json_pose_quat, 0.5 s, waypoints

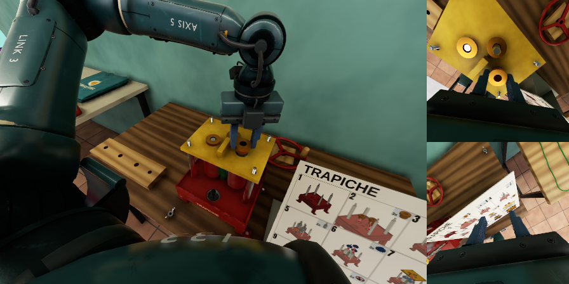R 334 -343 351, 24 -8 -97, -34 -94 0, 50. L 370 109 281, 1 0 -100, 50 -87 1, 37. Base. Head 29 44. Camera 101 40 539, 63 35 -69, 49 -87 0
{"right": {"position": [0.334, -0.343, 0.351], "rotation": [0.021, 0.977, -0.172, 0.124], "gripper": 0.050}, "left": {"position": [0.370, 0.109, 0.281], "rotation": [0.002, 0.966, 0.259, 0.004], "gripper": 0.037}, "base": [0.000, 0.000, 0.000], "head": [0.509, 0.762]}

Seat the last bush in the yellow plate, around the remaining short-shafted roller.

{"right": {"position": [0.334, -0.342, 0.352], "rotation": [0.022, 0.977, -0.175, 0.124]}, "left": {"position": [0.370, 0.109, 0.279], "rotation": [0.006, 0.966, 0.259, 0.004], "gripper": 0.026}, "head": [0.494, 0.760]}
